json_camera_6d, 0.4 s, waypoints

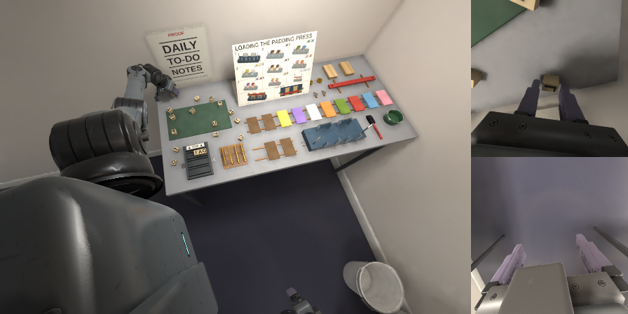R 219 532 634, 0 36 93, 41 85 -33, 94. L -353 -373 1029, 14 3 99, -92 -36 14, 36. Base. Head 66 69. Camera 1650, 0 -36 -93
{"right": {"position": [0.219, 0.532, 0.634], "rotation": [0.913, -0.380, 0.149, 0.408, 0.851, -0.331], "gripper": 0.094}, "left": {"position": [-0.353, -0.373, 1.029], "rotation": [-0.358, 0.933, 0.023, -0.923, -0.358, 0.141], "gripper": 0.036}, "base": [0.000, 0.000, 0.000], "head": [1.150, 1.199]}

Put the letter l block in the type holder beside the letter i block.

{"right": {"position": [0.219, 0.532, 0.634], "rotation": [0.913, -0.380, 0.148, 0.408, 0.851, -0.331], "gripper": 0.094}, "left": {"position": [-0.353, -0.373, 1.029], "rotation": [-0.357, 0.934, 0.023, -0.924, -0.357, 0.140], "gripper": 0.014}, "base": [0.000, 0.000, 0.000], "head": [1.150, 1.199]}
